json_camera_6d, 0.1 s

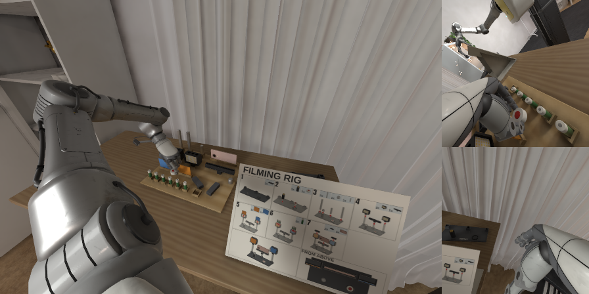R 533 110 318, -26 73 64, 56 -42 71, 104, tips 9 -10 133, 25 112 135, 7 113 135, -11 113 131. L -220 109 787, 13 81 57, -73 -31 61, 14, tips 15 -29 134, 16 -70 135, 7 -48 68, -11 -47 60. Base. Head 46 33. Camera 588, 0 -84 -55
{"right": {"position": [0.533, 0.110, 0.318], "rotation": [-0.787, -0.543, 0.294, 0.559, -0.423, 0.713], "gripper": 0.104, "thumb": [0.009, -0.010, 0.133], "index": [0.025, 0.112, 0.135], "middle": [0.007, 0.113, 0.135], "ring": [-0.011, 0.113, 0.131]}, "left": {"position": [-0.220, 0.109, 0.787], "rotation": [-0.675, 0.499, -0.544, -0.726, -0.314, 0.612], "gripper": 0.014, "thumb": [0.015, -0.029, 0.134], "index": [0.016, -0.070, 0.135], "middle": [0.007, -0.048, 0.068], "ring": [-0.011, -0.047, 0.060]}, "base": [0.000, 0.000, 0.000], "head": [0.809, 0.572]}

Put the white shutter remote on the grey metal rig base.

{"right": {"position": [0.533, 0.110, 0.318], "rotation": [-0.787, -0.543, 0.294, 0.559, -0.423, 0.713], "gripper": 0.104, "thumb": [0.009, -0.010, 0.133], "index": [0.025, 0.112, 0.135], "middle": [0.007, 0.113, 0.135], "ring": [-0.011, 0.113, 0.131]}, "left": {"position": [-0.201, 0.086, 0.769], "rotation": [-0.668, 0.501, -0.550, -0.732, -0.309, 0.607], "gripper": 0.000, "thumb": [0.016, -0.045, 0.130], "index": [0.018, -0.055, 0.130], "middle": [0.007, -0.048, 0.068], "ring": [-0.011, -0.046, 0.061]}, "base": [0.000, 0.000, 0.000], "head": [0.809, 0.572]}
